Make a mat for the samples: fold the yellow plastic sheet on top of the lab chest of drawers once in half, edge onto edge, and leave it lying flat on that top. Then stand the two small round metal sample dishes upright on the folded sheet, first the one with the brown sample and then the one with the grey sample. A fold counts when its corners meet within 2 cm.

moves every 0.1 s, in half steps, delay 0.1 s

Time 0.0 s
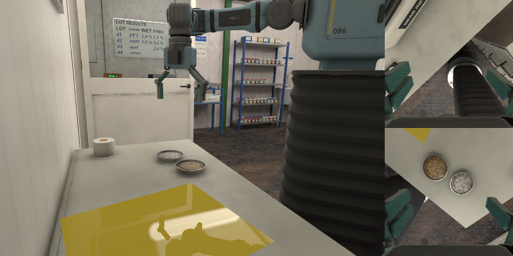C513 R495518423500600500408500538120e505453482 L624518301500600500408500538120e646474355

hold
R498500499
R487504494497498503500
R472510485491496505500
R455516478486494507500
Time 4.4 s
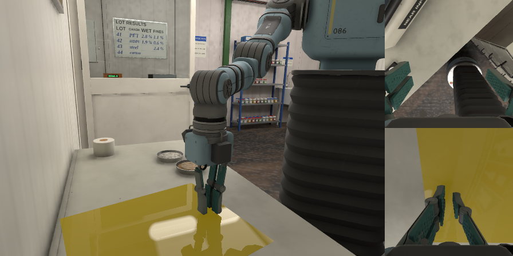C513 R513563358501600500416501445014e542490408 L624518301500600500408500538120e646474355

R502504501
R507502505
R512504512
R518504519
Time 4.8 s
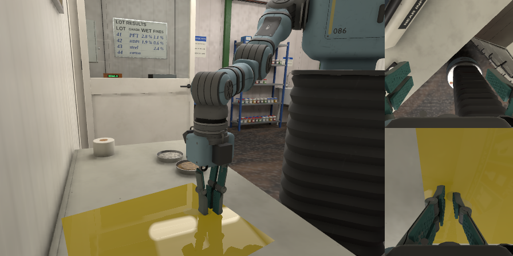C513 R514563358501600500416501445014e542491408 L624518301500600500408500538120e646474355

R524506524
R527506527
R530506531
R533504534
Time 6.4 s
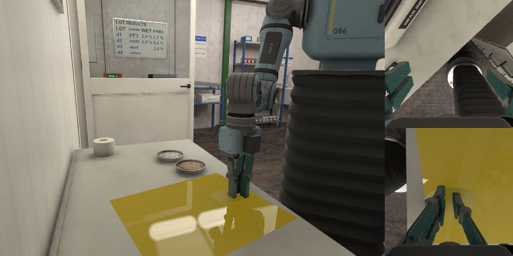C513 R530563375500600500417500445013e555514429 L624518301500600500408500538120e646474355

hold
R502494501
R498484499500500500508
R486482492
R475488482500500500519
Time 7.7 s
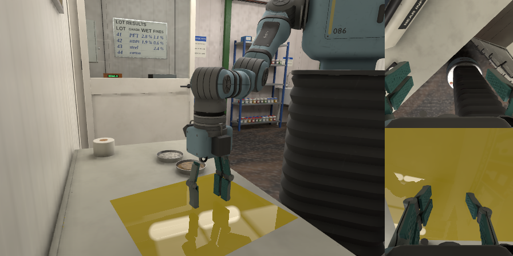C513 R512561363501600501417501444060e542497414 L624518301500600500408500538120e646474355

R487508490
hold
hold
hold
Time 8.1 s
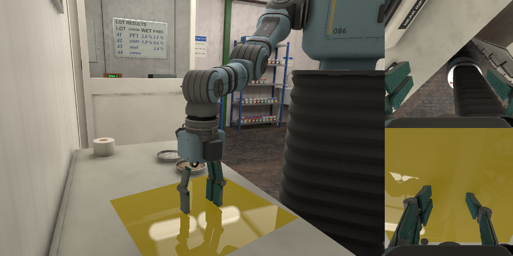C513 R509562361500600500417501445060e540491410 L624518301500600500408500538120e646474355

hold
R500502500
R500504500
R500504500
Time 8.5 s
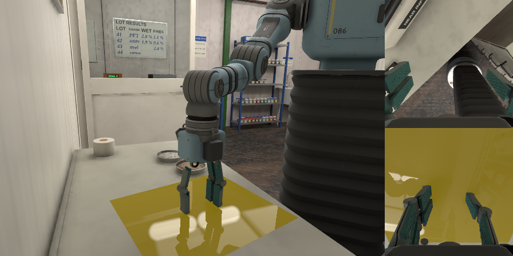C513 R509563361500600500417500445060e540491410 L624518301500600500408500538120e646474355

R500504500
R500506500
R500506500
hold
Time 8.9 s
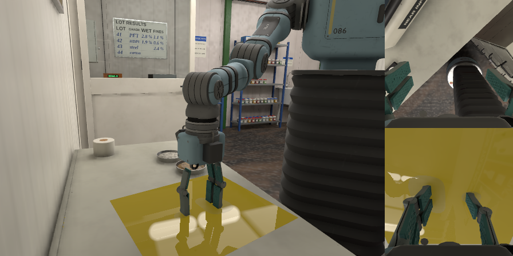C513 R509563360500600500417500445061e540490410 L624518301500600500408500538120e646474355

hold
hold
R499506502
hold
hold
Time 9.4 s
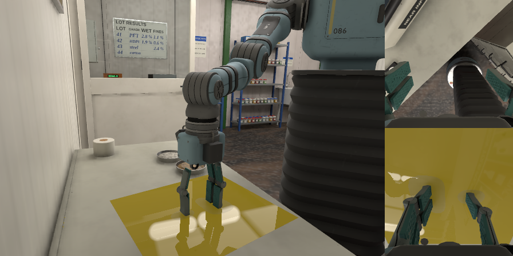C513 R509563360500600500417500444060e540490409 L624518302500600500408500538120e646474355

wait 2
R500508500501500498500
hold
R501506503
hold
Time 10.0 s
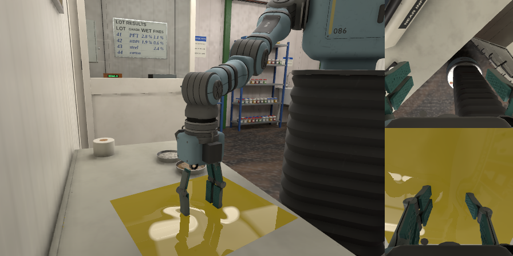C513 R509564360501600500417501445061e539488408 L624518302499600500408500538120e646474355

hold
hold
R501506503500500500493
R503506503
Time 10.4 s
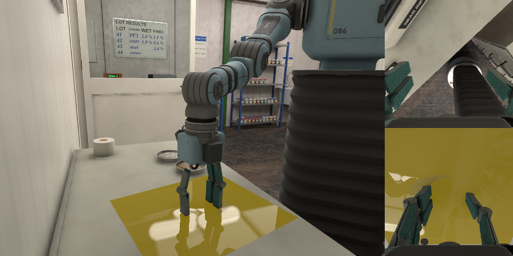C513 R509563360500600500417500445060e540489409 L624518302499600500408500538120e646474355

R503506503501500498492
R503508503
R503508503500500500497
R505508504
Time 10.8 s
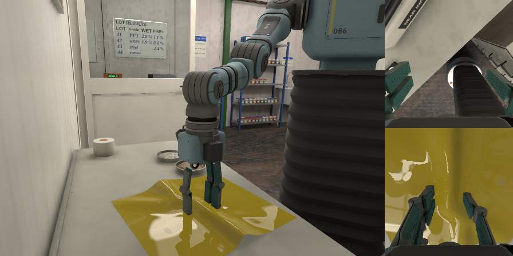C513 R509563361500600500417500444050e540490410 L624518302499600500408499538120e646474355

hold
hold
hold
hold
R501508503501500498506
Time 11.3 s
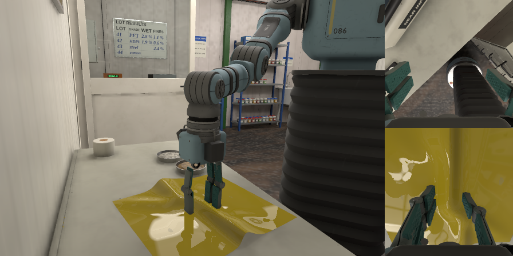C513 R510563361500600500417500444048e540492410 L624518302499600500408500538120e646474355

hold
R499506502500500500509
R498506499
R496506498
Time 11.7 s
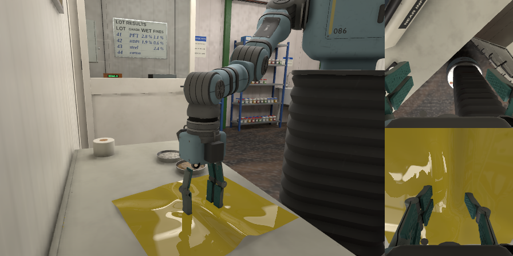C513 R510563361500600500417500444057e540492410 L624518302499600500408499538120e646474355

hold
hold
R500494500
R498484504
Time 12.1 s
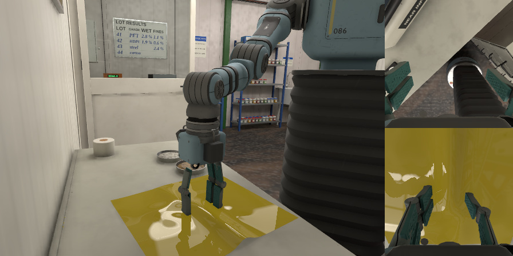C513 R509563361500600500417500444057e540491410 L624518302499600500408499538120e646474355

R492480512
R485486524
R476494540
R468500552
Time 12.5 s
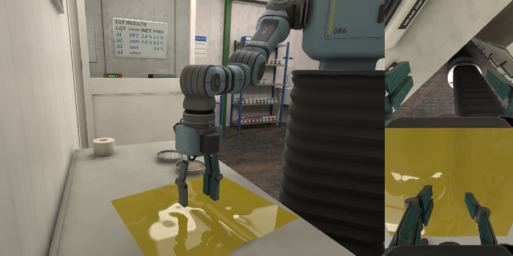C513 R507560364500600500417500444057e539494414 L624518301500600500408500538120e646474355

R465502554
R462502555
R466504553
R469504550
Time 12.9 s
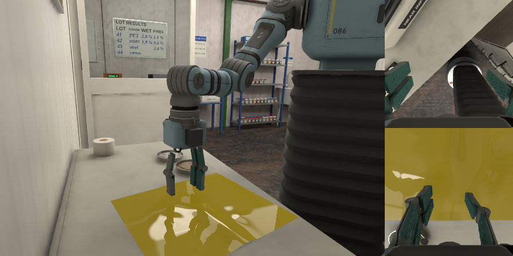C513 R499560375500600499417500444057e535499423 L624518301500600500408499538120e646474355

R474508539
R482510527
R492506514
R498502505
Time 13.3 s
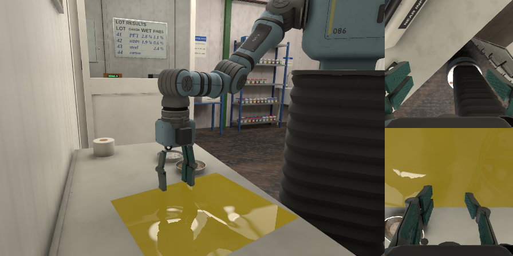C513 R494562382501600500417500444057e531501430 L624518301500600500408500538120e646474355

hold
hold
R507494490
R515492480
R524494467
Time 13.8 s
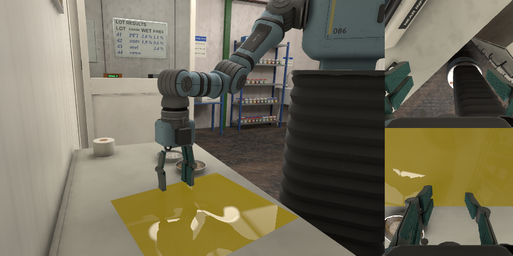C513 R495562382501600500417500444057e531501430 L624518301500600500408500538120e646474355

R530498457502502501503
R535500450
R535502450500502500500
R535502450
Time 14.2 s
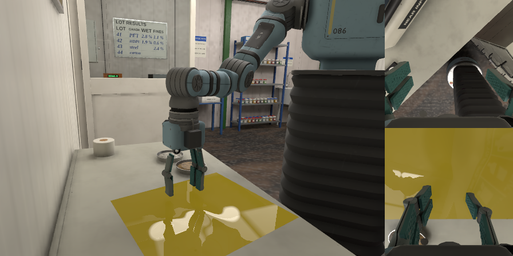C513 R501561374500600501416501445060e535499422 L624518301500600500408500538120e646474355

R531500455
R524500465
R516502474
R508502486
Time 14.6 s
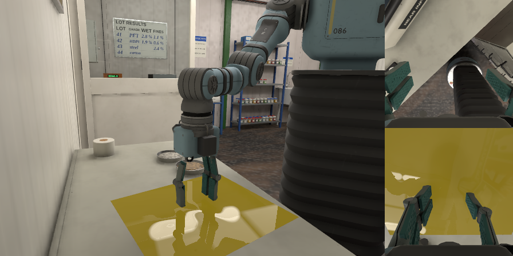C513 R507562364501600501416501446060e539495414 L624518301500600500408500538120e646474355

hold
R500500500
hold
hold
R500502500
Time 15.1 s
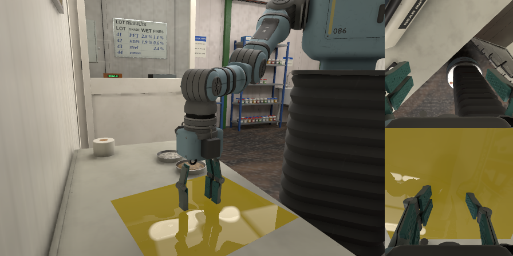C513 R508562363500600500416501446060e540493412 L624518301500600500408500538120e646474355

R500504500
R502504501
R502506501
R500506500
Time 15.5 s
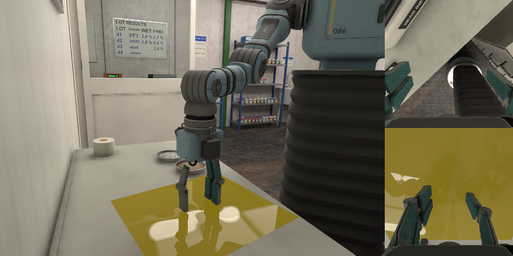C513 R508563363500600500416501446060e540493412 L624518301500600500408500538120e646474355

R500504500
R500504500
R500506500
hold
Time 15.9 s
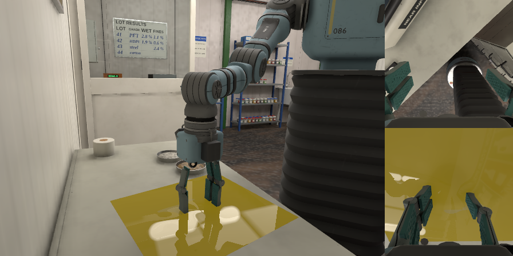C513 R508563362500600500416500446060e540493412 L624518301500600500408500538120e646474355

hold
hold
hold
hold
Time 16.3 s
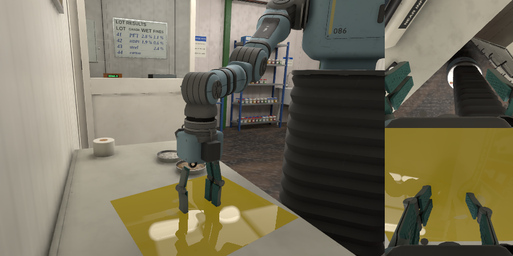C513 R508563362500600500416500446061e540492411 L624518302499600500408500538120e646474355

R498506499499502502500
hold
R496506498500500500494
R495506498500500500496
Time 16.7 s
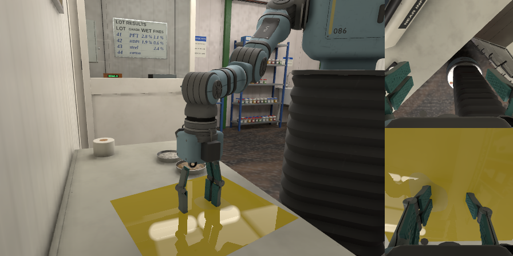C513 R508563362500600500416500446061e540493412 L624518302499600500408499538120e646474355

R495506498500500500490
R496506498
R496506498
R495508498500500500497
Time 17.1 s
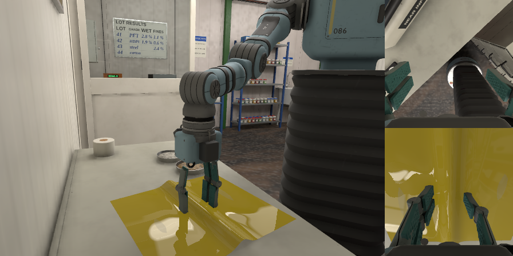C513 R507563362500600500416500446051e539490410 L624518302499600500408499538120e646474355

hold
hold
hold
R499508502500500500497
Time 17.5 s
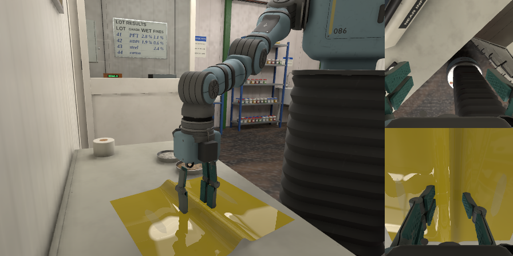C513 R507563361500600500416500446048e538488409 L624518302499600500408499538120e646474355

R499506502
R501506503500500500495
hold
R503508503500500500497
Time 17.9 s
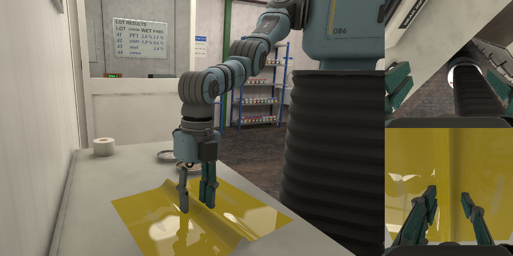C513 R507563361500600500416500446041e539489409 L624518302499600500408500538120e646474355

R503508503
R503506503500500500496
R503506503
R503506503500500500496
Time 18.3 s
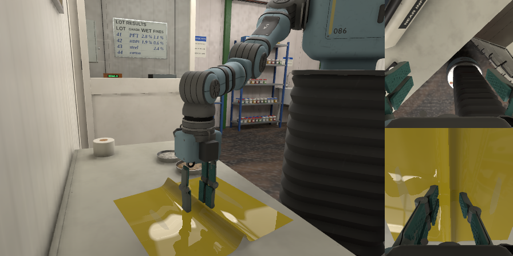C513 R507563362500600500416500446035e539490410 L624518302499600500408499538120e646474355

R503508503
R501508503500500500496
R501506503
R501506503500500500497
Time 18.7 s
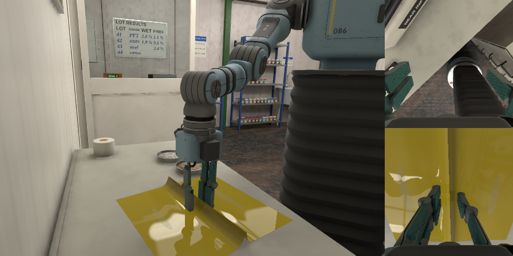C513 R508563362500600500416500446027e539492411 L624518302499600500408499538120e646474355

R503506503
R503508503500500500495
hold
R503506503502500501497
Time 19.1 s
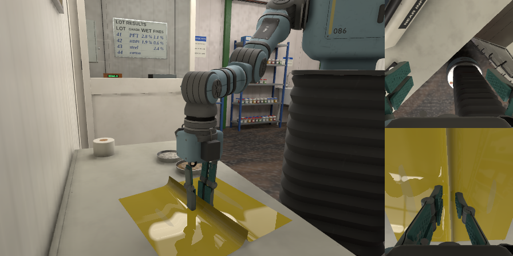C513 R508563362500600500416500446020e540493412 L624518302500600500408500538120e646474355

hold
R502506501500500500497
R503506503
R503506503500500500496
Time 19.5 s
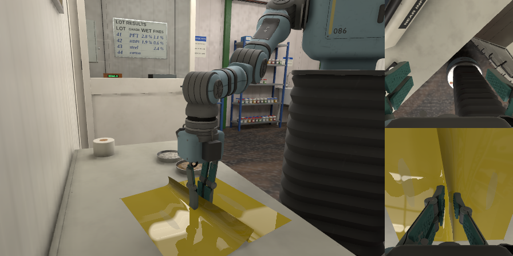C513 R509563363500600500416500446014e540493412 L624518301500600500408500538120e646474355

hold
R503506503500500500497
hold
hold
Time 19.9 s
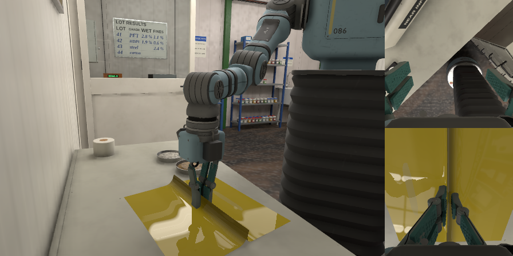C513 R509564363500600500416500446003e540495413 L624518302499600500408500538120e646474355

R502506501
R503506503500500500495
R503506503
R503506503
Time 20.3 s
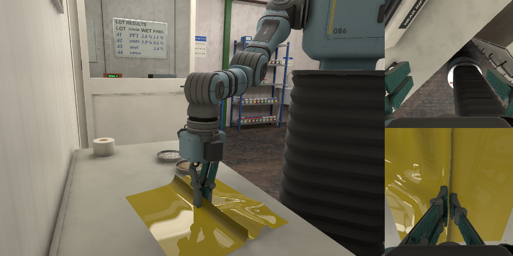C513 R510564363500600500416500446002e541496414 L624518302500600500408500538120e646474355

R503506503
R503506503
hold
hold
